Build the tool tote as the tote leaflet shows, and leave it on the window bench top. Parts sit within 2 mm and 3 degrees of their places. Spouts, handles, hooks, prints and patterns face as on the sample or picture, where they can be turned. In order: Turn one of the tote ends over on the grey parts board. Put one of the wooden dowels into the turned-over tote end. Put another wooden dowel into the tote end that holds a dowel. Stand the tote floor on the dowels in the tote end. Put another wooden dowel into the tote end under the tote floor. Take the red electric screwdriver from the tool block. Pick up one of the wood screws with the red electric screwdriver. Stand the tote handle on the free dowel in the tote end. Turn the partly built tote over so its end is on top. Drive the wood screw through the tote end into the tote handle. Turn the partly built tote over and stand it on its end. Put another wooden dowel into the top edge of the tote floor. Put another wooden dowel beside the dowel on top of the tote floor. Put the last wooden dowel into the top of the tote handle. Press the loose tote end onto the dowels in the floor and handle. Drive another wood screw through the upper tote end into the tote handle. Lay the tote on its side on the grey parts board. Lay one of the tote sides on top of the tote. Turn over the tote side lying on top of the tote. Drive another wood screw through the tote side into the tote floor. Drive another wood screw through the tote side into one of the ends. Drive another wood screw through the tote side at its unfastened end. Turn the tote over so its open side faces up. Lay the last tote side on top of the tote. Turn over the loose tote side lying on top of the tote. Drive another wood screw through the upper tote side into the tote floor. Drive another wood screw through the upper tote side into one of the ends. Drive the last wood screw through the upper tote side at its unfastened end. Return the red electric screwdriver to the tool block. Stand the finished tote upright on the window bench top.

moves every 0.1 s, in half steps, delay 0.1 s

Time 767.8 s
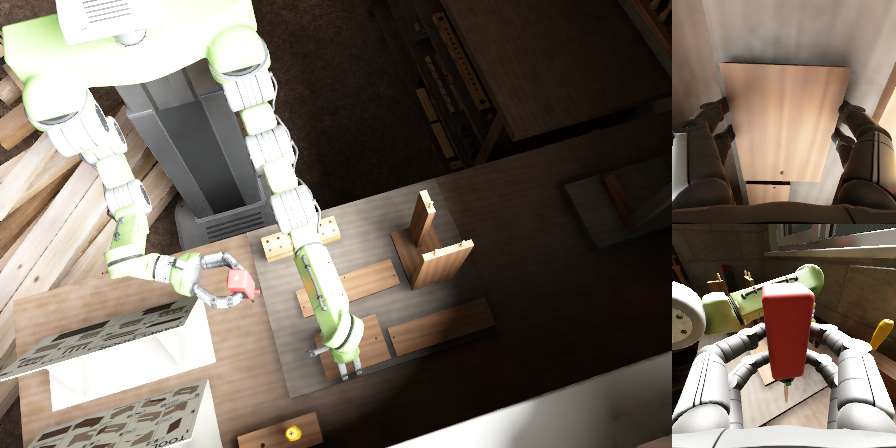C568 R443781324597517483483500402035t519477645i518528647m482528646r482477645e357815393 L500840297500600500468500595113t518565647i518436647m482436647r482564646e472779369

Ri498446468m498446468r499549465 L498478502
Ri498446468m498446468r499549465 L498468504
Ri498446468m498446468r499549465 L498462504
Ri498446468m498446468r499549465 L498466504
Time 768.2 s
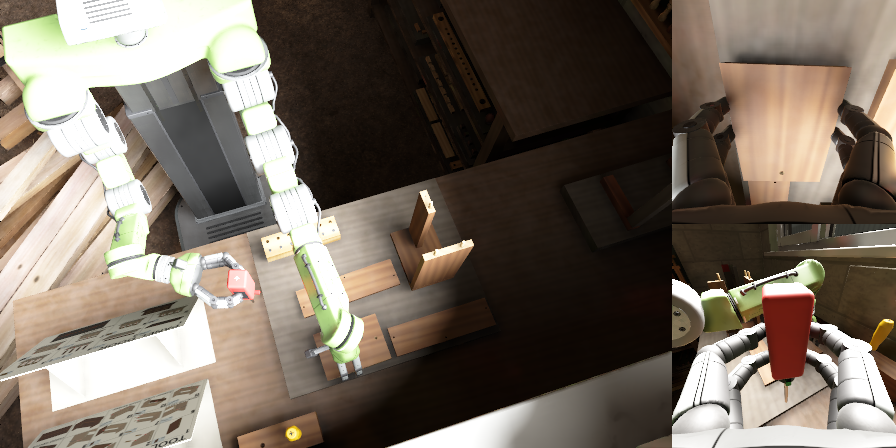C568 R443781324597517483483500402035t519477645i518528647m482528646r482477645e357815393 L500837297500600500468500595113t518565647i518436647m482436647r482564647e472778369

Ri498446468m498446468r499549465 L498478504
Ri498446468m498446468r499549465 L498490504
Ri498446468m498446468r499549465
Ri498446468m498446468r499549465
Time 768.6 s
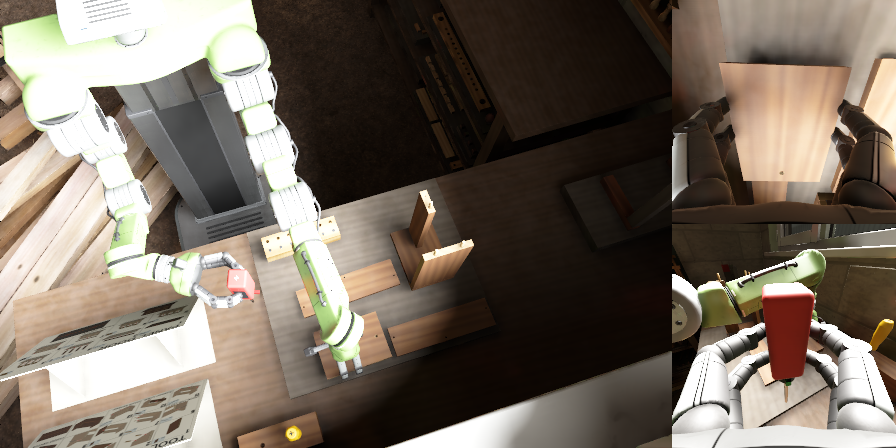C568 R443781324597517483483500402035t519477645i518528647m482528646r482477645e357815393 L500833297500600500468500595113t518565647i518436647m482436647r482564647e472776369

Ri498446468m498446468r499549465
R498496502i498446468m498446468r499549465 L498494502
R498488502i498446468m498446468r499549465e502492498 L498486502e502492496
R498474502i498446468m498446468r499549465e500478498 L498472504e502480498
R498460504i498446468m498446468r499549465e500464498 L498458504e500464498
